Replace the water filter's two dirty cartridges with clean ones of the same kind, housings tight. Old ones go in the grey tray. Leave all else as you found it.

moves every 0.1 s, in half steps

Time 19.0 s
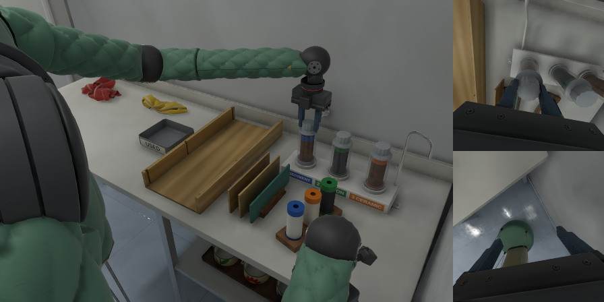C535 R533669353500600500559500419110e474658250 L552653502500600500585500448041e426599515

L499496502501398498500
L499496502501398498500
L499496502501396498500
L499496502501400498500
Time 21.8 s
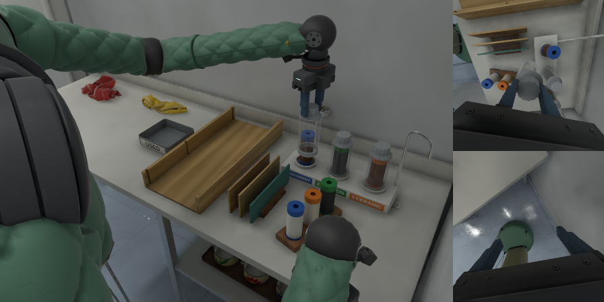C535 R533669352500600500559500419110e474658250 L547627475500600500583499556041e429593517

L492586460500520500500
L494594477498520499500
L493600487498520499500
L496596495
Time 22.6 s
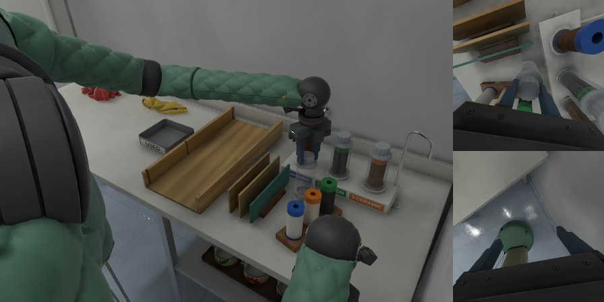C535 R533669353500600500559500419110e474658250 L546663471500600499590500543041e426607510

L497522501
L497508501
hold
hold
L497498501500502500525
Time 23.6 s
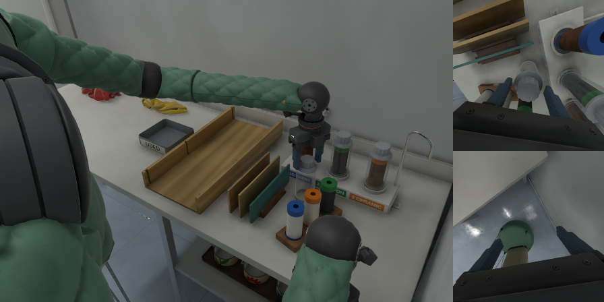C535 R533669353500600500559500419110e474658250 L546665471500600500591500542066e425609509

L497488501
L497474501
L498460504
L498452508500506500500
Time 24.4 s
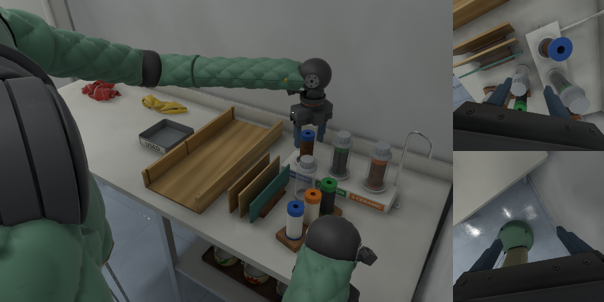C535 R533669353500600500559500419110e474658250 L548652482500600500594500533066e426601514

L511490596500516500500
L510502589501516498500
L509516565501514498500
L505530534500512500500
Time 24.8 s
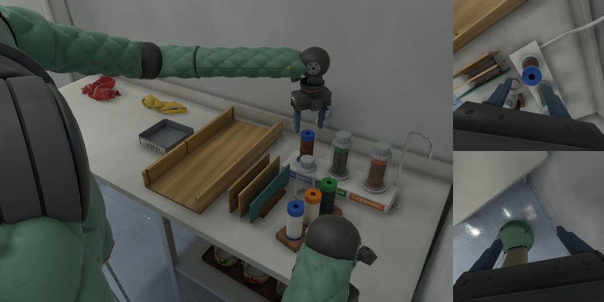C535 R533669353500600500559500419110e474658250 L551653500500600500598500522066e425596517

L500546513500508500500
L499554502501504498500
L498550499
L498538499
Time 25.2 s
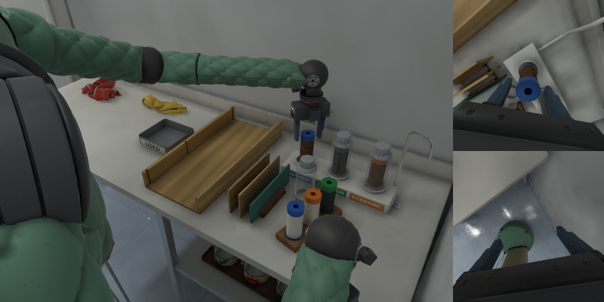C535 R533669353500600500559500419110e474658250 L552664502500600499598500518066e425600515

L497522501
hold
hold
L498496499500500500460
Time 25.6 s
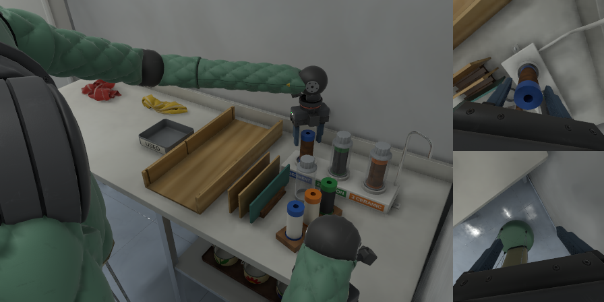C535 R533669353500600500559500419110e474658250 L552668502501600500598500518066e425601514

L498496499500500500460
L498496499500500500460
L498496499500500500460
L496496498500500500490
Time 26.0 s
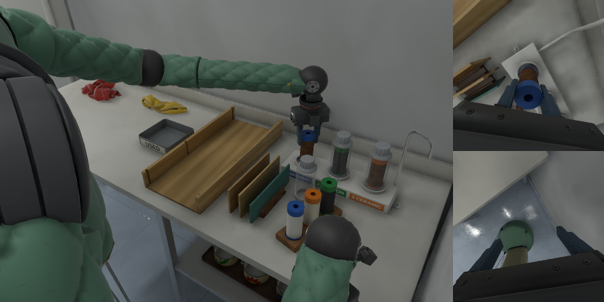C535 R533669353500600500559500419110e474658250 L552668502500600500598500518043e426601514

L496496500500500500490
L497498501500500500490
hold
hold
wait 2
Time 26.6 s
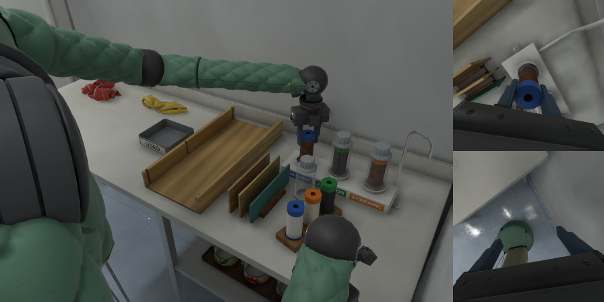C535 R533669353500600500559500419110e474658250 L552668502500600500598500518044e426601514

L498482499
L496462498
L493436501
L484424505500502500500
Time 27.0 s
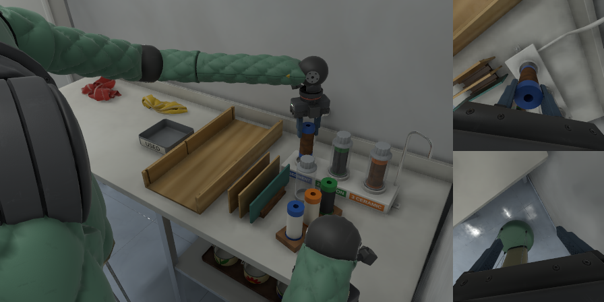C535 R533669353500600500559500419110e474658250 L551658503500600500598500518044e425598516

L461426514
L436438523500502500500
L416458531500504500500
L404474538
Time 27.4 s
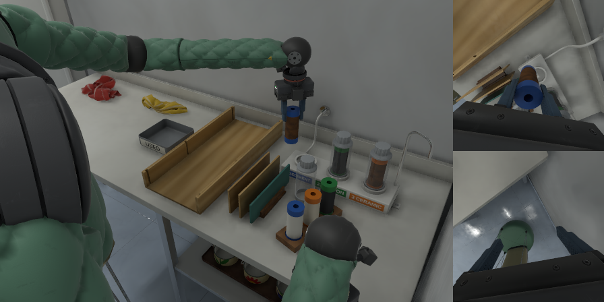C535 R533669353500600500559500419110e474658250 L537647508501600500599499515044e413593523

L401488538499502502500
L398494539500504500500
L400498536500504500500e412480522
L402496537
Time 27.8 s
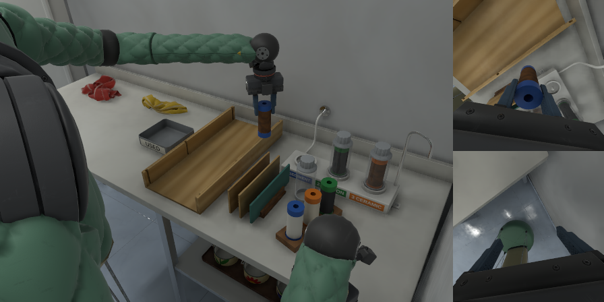C535 R533669353500600500559500419110e474658250 L515646517501600500599499513044e391589529

L402494537499504502500
L403496535
L400494536500504500500
L403496535
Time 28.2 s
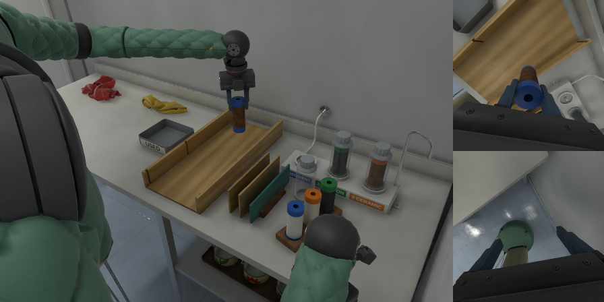C535 R533669353500600500559500419110e474658250 L493646526501600500599499510044e370583532

L400496536500502500500
L400496536500504500500
L400496536
L402494537500502500500
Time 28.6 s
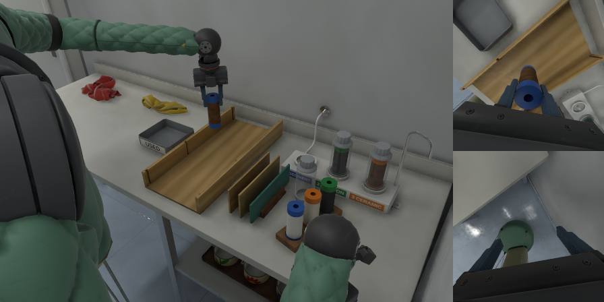C535 R533669353500600500559500419110e474658250 L472646535501600500600499508044e348575532

L402494537499504502500
L403494535
L400496536502502501500
L403494535500504500500
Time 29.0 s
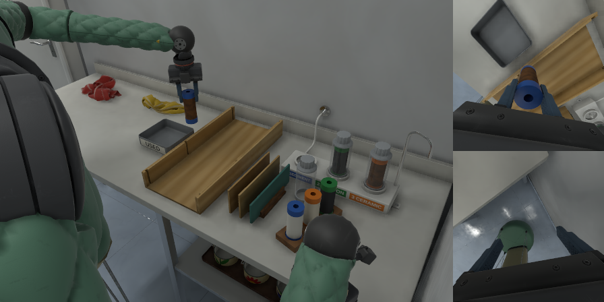C535 R533669353500600500559500419110e474658250 L450645543500600500600500506044e329565529

L403494535500504500500
L403494535
L401494534500502500500
L405494536500504500500
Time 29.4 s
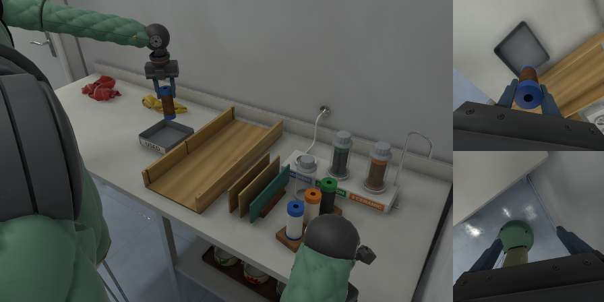C535 R533669353500600500559500419110e474658250 L429645552501600500600499504044e313552524

L407496535
L414496530500502500500
L437494521502504501500
L458494512501504503500
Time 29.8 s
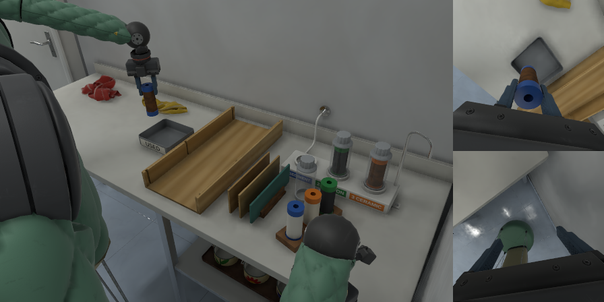C535 R533669353500600500559500419110e474658250 L413645559501600500600499501044e303540519

L480498503
L493496501500500500500
hold
hold
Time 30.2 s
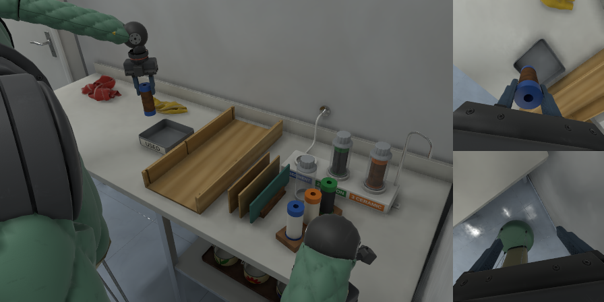C535 R533669353500600500559500419110e474658250 L411645559500600500600500501044e302539518

L500496496
hold
L500496496
L501496494
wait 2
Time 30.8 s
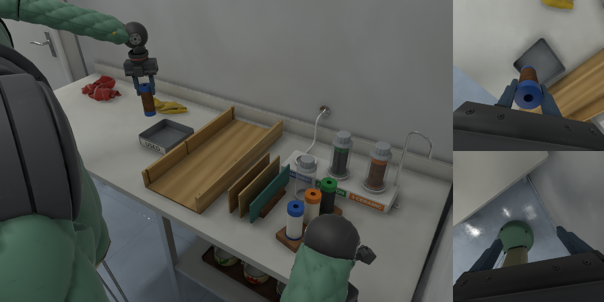C535 R533669353500600500559500419110e474658250 L411645559500600500600500501044e302539518

hold
L499510497
L499530497
L501556498
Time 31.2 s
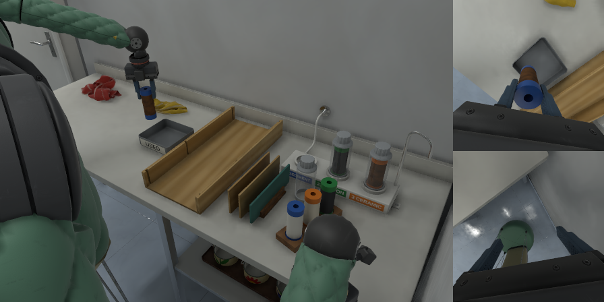C535 R533669353500600500559500419110e474658250 L411650559500600500600500501044e303540519

L501578498
L500592496
L499590497
L500572496
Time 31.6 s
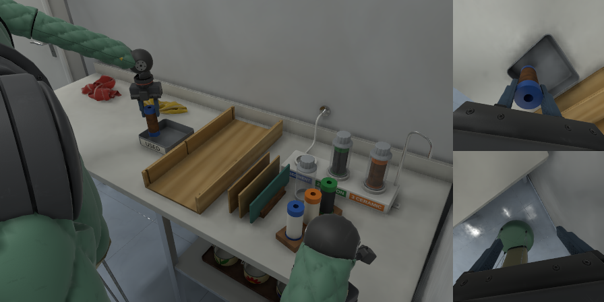C535 R533669353500600500559500419110e474658250 L411670559500600499600500501044e308550521

L500548496
L497532496
L499522497e516512508
L500508496e512506506
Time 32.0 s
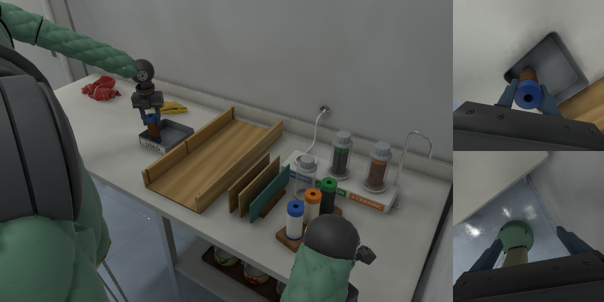C535 R533669353500600500559500419110e474658250 L411677559500600500600500501044e311554522

L501500498e509506505
Le504512500
hold
hold
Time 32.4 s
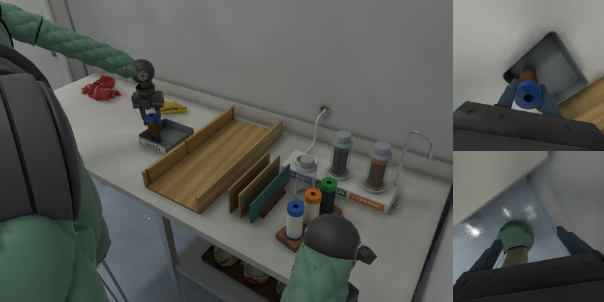C535 R533669353500600500559500419110e474658250 L411677559500600500600500501044e311554522

hold
L499500497500500500523
hold
hold
hold
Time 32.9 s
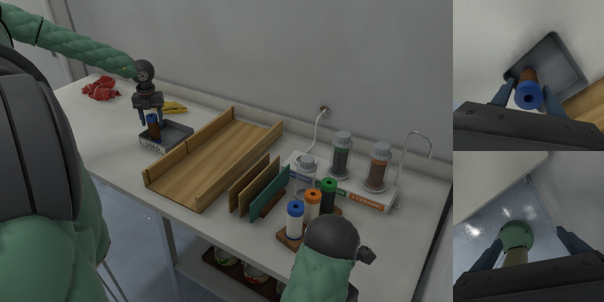C535 R533669353500600500559500419110e474658250 L411678559500600500600500501067e311554522

hold
hold
L499492497
L499480497
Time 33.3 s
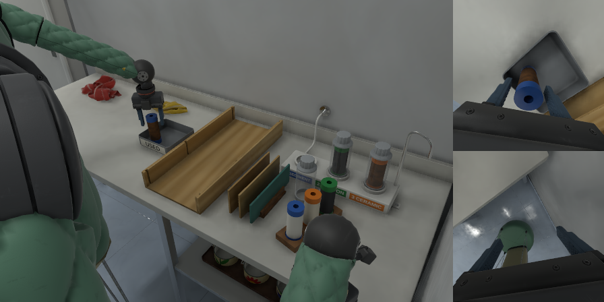C535 R533669353500600500559500419110e474658250 L411677559500600500600500501067e311554522

L499464497
L499446497
L501438494
L511446483
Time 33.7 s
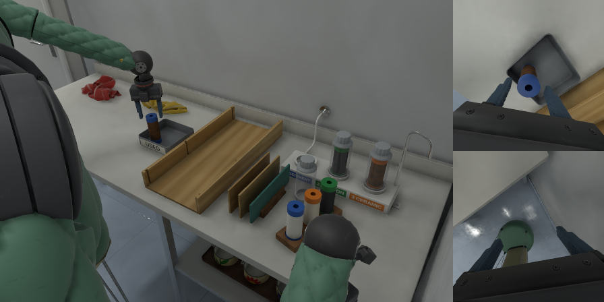C535 R533669353500600500559500419110e474658250 L411668559500600500600500501067e308549521

L528458467
L547470448
L563478431
L568488425
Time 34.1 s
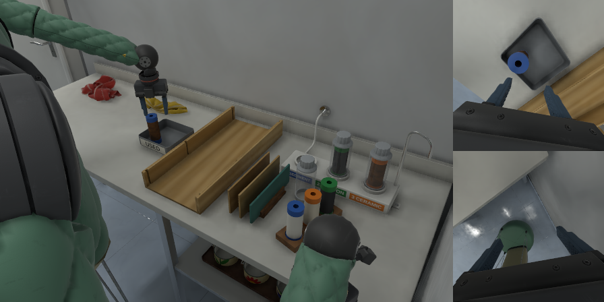C535 R533669353500600500559500419110e474658250 L421661548500600500600500501067e310551522

L569492423e541540517
L570494422e547544518
L572494423e552548518
L570496422
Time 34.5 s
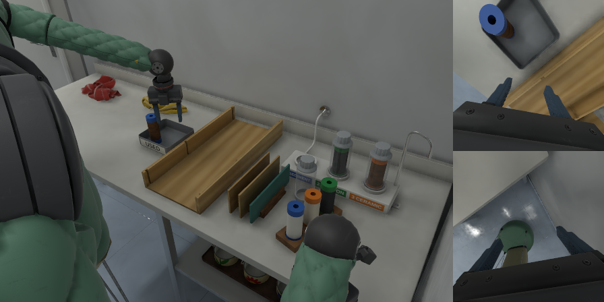C535 R533669353500600500559500419110e474658250 L436660532500600500600500501067e319559525

L571496420
L568496422
L570496422
L572494423
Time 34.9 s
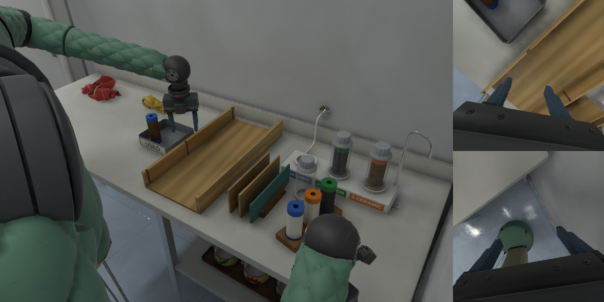C535 R533669353500600500559500419110e474658250 L452660515500600500600500501067e331571528

L570494422
L570496422e582554507
L570496422e585550506
L571494420
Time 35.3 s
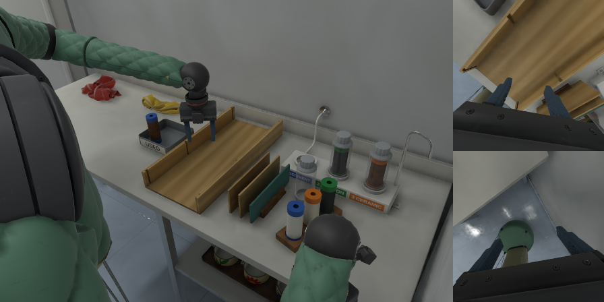C535 R533669353500600500559500419110e474658250 L467660498500600500600500501067e347582529

L571494420
L570496422
L570496422
L570496422
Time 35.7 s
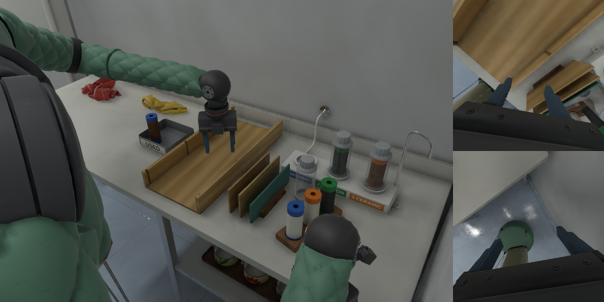C535 R533669353500600500559500419110e474658250 L483659481500600500600500501067e366594528

L569496423e599542484
L570496422e602536481
L569496423
R499498497 L571494420
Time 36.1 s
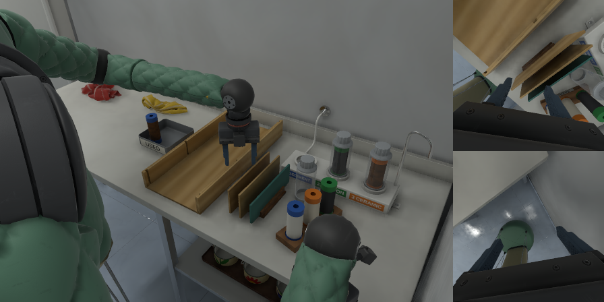C535 R533669353500600500559500419110e474658250 L498659465500600500600500501067e387602523

L570496422
L571496420
L570496422
L570494422
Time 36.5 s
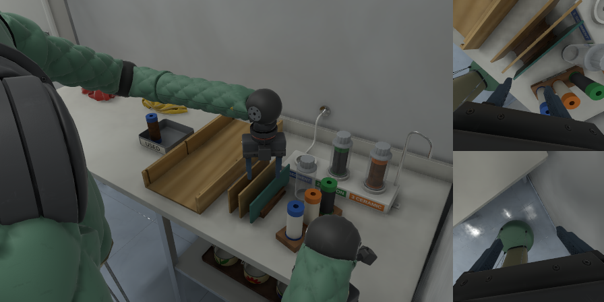C535 R533669353500600500559500419110e474658250 L514659447500600500600500501067e408610515

L568494427e595516457
L565496428e593512456
L558496436
L541496452
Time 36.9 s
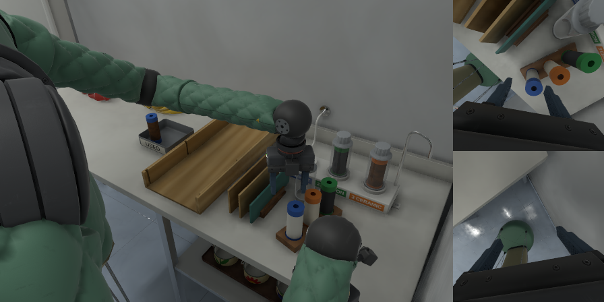C535 R533669352500600500559500419110e474658250 L529658432500600500600500501067e427613505

L527494469
L509496487
hold
L497498501
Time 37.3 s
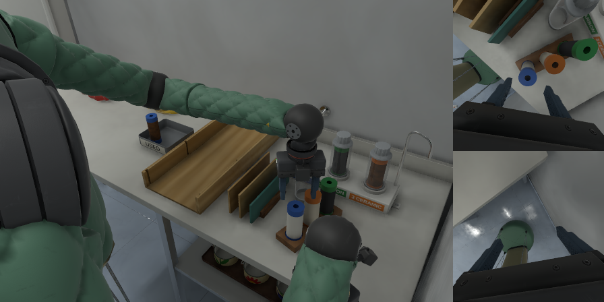C535 R533669353500600500559500419110e474658250 L533658427500600500600500501067e431614502

hold
hold
hold
L496498500
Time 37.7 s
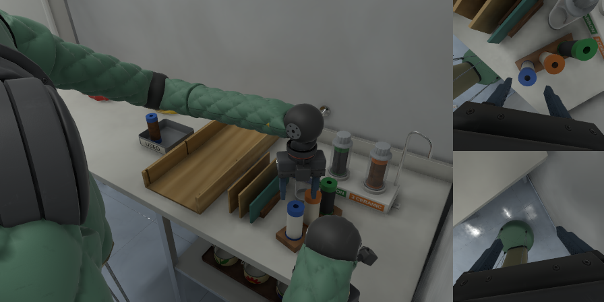C535 R533669352500600500559500419110e474658250 L533658427500600500600500501067e432614502

L494498503
hold
hold
hold
